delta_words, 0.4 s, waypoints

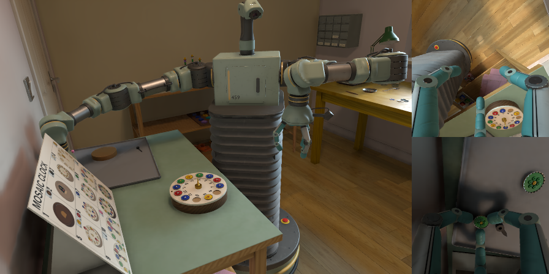R -543 561 921, -1 100 0, 100 1 5, 28, tips 0 -23 133, 19 11 133, -18 11 133. L 267 421 861, 0 100 0, 24 0 -97, 80, tips 0 48 147, 42 -24 147, -41 -24 146. Base. Camera 1368, -2 39 92, 100 6 0

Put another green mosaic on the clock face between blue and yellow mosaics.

R right 3 down 4 tipright 1 close 6t500504499i499500500m502499500 L right 0 open 1t500500500i500500500m500501500 B500500500
